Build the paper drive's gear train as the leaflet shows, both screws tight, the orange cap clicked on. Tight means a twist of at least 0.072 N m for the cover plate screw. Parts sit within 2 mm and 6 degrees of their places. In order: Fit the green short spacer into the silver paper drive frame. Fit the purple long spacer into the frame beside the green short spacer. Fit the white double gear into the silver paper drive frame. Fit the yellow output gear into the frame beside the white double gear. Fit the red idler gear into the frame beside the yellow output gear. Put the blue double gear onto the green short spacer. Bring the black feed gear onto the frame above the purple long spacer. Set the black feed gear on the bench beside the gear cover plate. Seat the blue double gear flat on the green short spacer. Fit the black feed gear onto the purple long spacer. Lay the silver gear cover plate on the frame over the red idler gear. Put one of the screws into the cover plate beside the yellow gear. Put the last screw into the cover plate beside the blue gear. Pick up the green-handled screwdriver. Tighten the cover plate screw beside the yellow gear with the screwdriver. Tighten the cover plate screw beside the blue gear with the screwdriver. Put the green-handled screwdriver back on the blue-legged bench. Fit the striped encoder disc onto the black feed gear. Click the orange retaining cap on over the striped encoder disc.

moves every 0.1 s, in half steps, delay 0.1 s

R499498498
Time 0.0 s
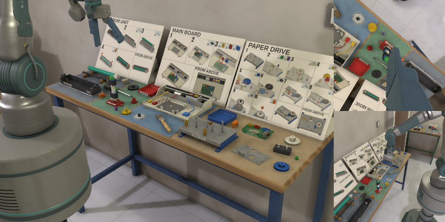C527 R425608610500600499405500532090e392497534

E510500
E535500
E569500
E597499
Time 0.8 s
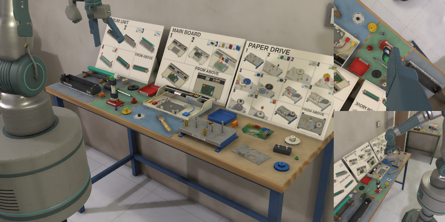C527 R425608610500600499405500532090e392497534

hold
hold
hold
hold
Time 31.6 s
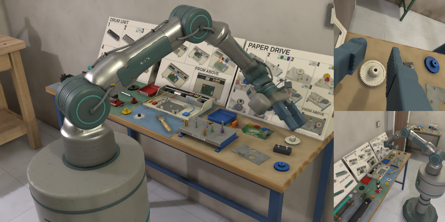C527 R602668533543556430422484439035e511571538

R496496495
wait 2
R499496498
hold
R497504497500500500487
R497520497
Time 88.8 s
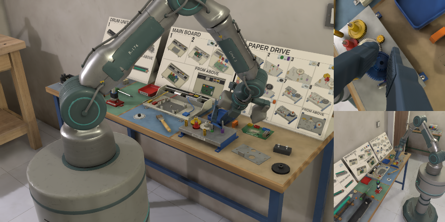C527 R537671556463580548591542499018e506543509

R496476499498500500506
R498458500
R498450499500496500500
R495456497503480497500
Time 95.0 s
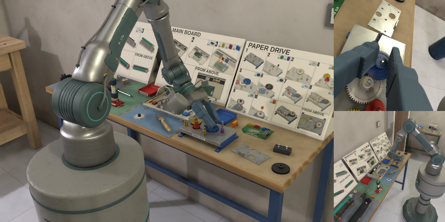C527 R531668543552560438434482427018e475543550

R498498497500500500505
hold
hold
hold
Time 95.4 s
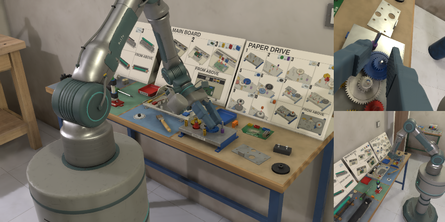C527 R531668543552560438434482427024e475543550

hold
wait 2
R496476498
R497454495500500500513
R507436484500502500500
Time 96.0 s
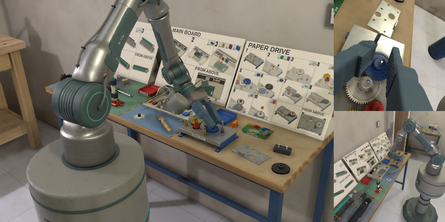C527 R531666543551559438434482427023e474542549

R524432473499506498500
R547456450499510498500
R566484430499514498500
R575496420499514498500
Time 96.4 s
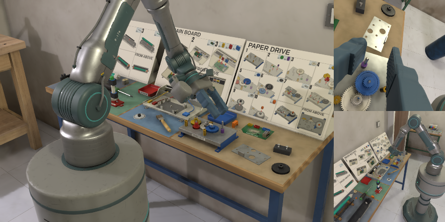C527 R536655537549559436431483430036e474535540

R576498420499514496500
R573498419499514496500
R573496421499514496500
R572496421497514497500
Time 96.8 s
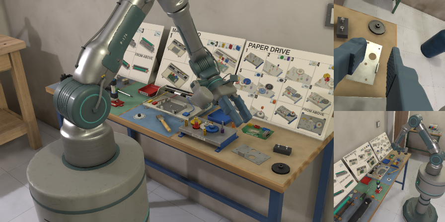C527 R551655522543559431424483438036e486537532

R574498420497514497500
R574498421500514497500
R571504423500514497500
R553532443499510496500
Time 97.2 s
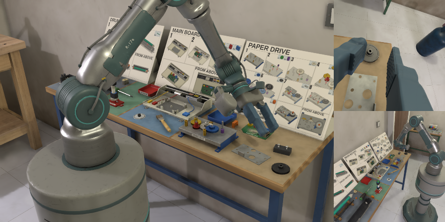C527 R569655502535558426416484448036e497541523

R534564463497506497500
R519568482498504499500
R510552488
R502526494
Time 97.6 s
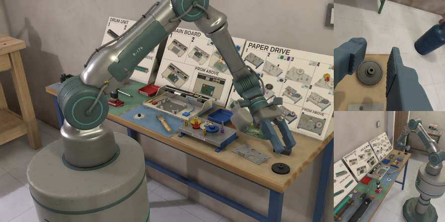C527 R578664493530557423413484454036e508551521

hold
hold
hold
R498512496500500500487
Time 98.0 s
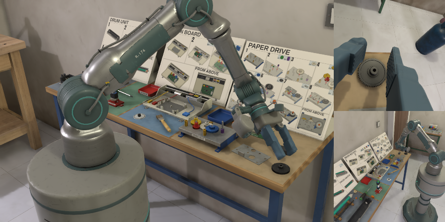C527 R579669492530557423413484454036e510554521

R500528494500500500483
R500530494
R500522497
R498520499
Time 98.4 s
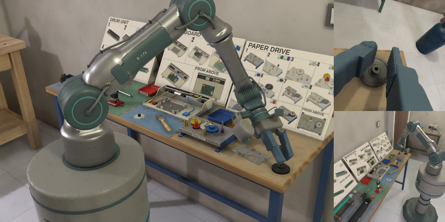C527 R579673492530557423413484454021e512558521

R497518500
R500514500
R502508501
R502502501
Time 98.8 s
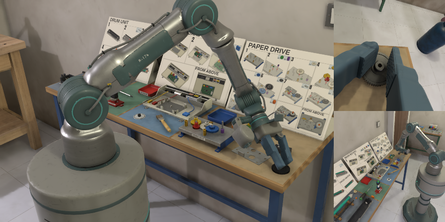C527 R580678492530556423413484454019e514561522

hold
hold
R498498499501500498492
hold
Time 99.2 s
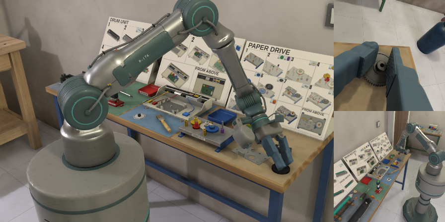C527 R580679492530556423413484454019e514562522

hold
hold
hold
R498498499500500500496
R498498499500500500505
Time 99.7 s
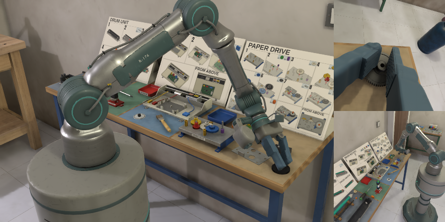C527 R580679492531557423413485454014e514561522

hold
hold
R496478499
R494460500
R488450511500498500500
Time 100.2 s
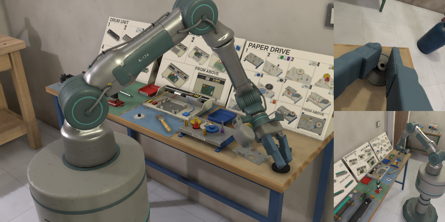C527 R580676492531557423413485454014e514560522

R477452525
R458460546500496500500
R444470562500494500500
R438472571500492500500
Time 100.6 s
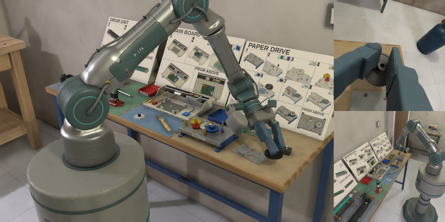C527 R574668500533557425414485451014e507552524

R439472571500494500500
R439470569500494500500
R438468568500494500500
R438468568501494501500
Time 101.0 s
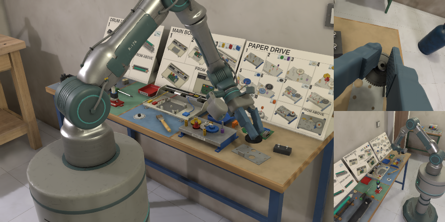C527 R562663514537556426417485447014e496546532

R438468571501494501500
R440468570500492500500
R440470568500492500500
R446478560500494500500
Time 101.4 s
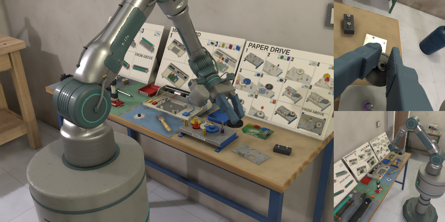C527 R548655531542557429420485441014e485540539

R457488548500496500500
R475506529
R488520510
R496516501
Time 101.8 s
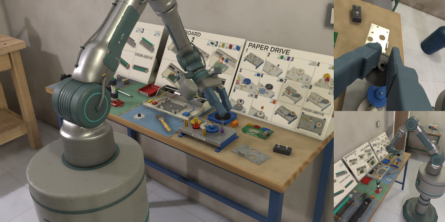C527 R541655540544556430422485439014e478539544

hold
hold
hold
R497500497498500501500
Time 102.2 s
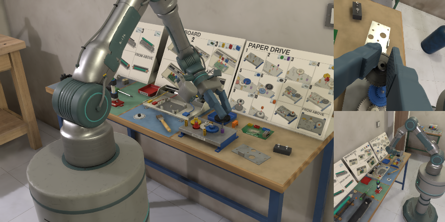C527 R540656540544557430422485439014e479541545

R499504496497500500500
R499504496
R497504497
R496506498
